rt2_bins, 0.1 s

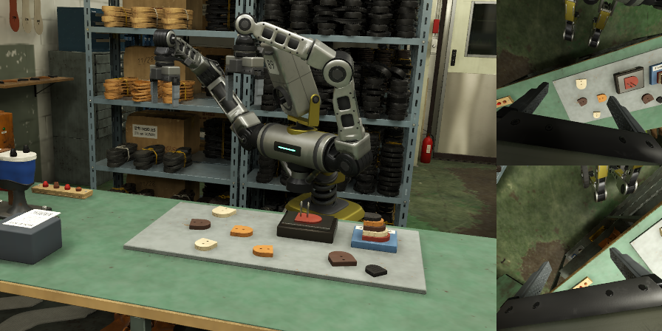R 356 -348 285, 0 0 -100, 0 100 0, 110. L 341 20 334, 0 0 -100, 0 100 0, 110. Base. Camera 1389 1110 512, -68 -69 -24, -72 70 4

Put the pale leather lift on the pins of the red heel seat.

0 128 128 128 128 128 128 0 129 128 125 128 128 129 79 128 128 128
